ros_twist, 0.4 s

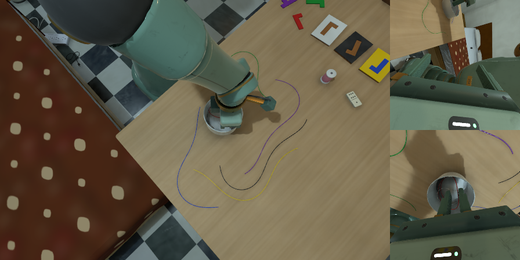R 384 -404 66, 1 0 -100, 25 -97 0, 18. L 372 34 191, -37 -82 -43, -61 -14 78, 110. Camera 387 -608 666, -13 23 -96, 97 23 -8

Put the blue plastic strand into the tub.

right_twist: {linear: {x: 0.000, y: 0.001, z: 0.160}, angular: {x: 0.00, y: 0.00, z: 0.00}}
right_gripper: {position: 0.028}
left_twist: {linear: {x: 0.000, y: 0.000, z: 0.000}, angular: {x: 0.00, y: 0.00, z: 0.00}}
left_gripper: {position: 0.110}
